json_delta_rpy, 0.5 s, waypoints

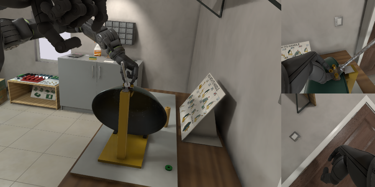R 602 -279 510, 64 0 -77, 77 0 64, 11, tips 14 23 91, 14 56 92, 5 36 62, -8 34 55, -17 33 50. L 563 215 312, 8 -52 -85, -98 -18 2, 0, tips 13 -31 104, 13 -49 105, 6 -36 60, -8 -34 53, -17 -33 48. Base. Camera 701 -532 538, -11 94 -33, 99 15 8

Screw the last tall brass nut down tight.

{"right": {"position": {"x": 0.9, "y": 0.1, "z": -0.4}, "thumb": {"thumb_x": -0.1, "thumb_y": 0.2, "thumb_z": 0.0}, "index": {"index_x": 0.6, "index_y": -0.9, "index_z": 0.0}, "middle": {"middle_x": 0.0, "middle_y": 0.0, "middle_z": 0.1}, "ring": {"ring_x": 0.0, "ring_y": 0.0, "ring_z": -0.5}, "little": {"little_x": -0.4, "little_y": 0.0, "little_z": -0.6}}, "left": {"position": {"x": 4.4, "y": 0.3, "z": 1.1}, "rotation": {"roll": -0.3, "pitch": -0.9, "yaw": -35.4}, "grip": 0.01, "thumb": {"thumb_x": 0.2, "thumb_y": -6.0, "thumb_z": -2.0}, "index": {"index_x": 0.8, "index_y": 7.3, "index_z": -2.3}, "middle": {"middle_x": 0.0, "middle_y": -0.1, "middle_z": -4.3}, "ring": {"ring_x": 0.0, "ring_y": 0.0, "ring_z": -3.0}, "little": {"little_x": -0.2, "little_y": 0.0, "little_z": -2.9}}, "base": {"forward": -0.1, "left": 0.0, "turn_left": 0.0}}
